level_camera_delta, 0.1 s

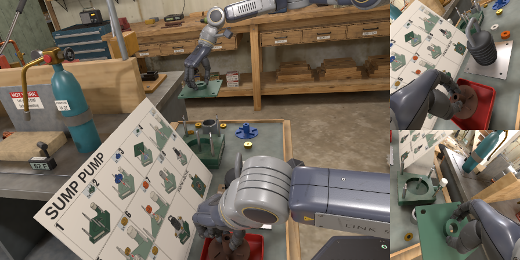R -36 364 988, 1 100 0, -85 1 -53, 34, tips 14 21 124, 24 71 125, 5 70 125, -10 43 56, -22 41 51. L -5 457 370, 0 100 0, 59 0 -81, 13, tips 15 -32 123, 23 -60 125, 7 -61 125, -10 -42 56, -22 -42 51. Base. Camera 546, -7 49 87, 99 15 0

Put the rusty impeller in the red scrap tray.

R500496500500500500485t504543482i497476492m500479492r500500500l500500500 L503521498500500500487t502484494i498510496m499509496r500500500l501501501 B500500500
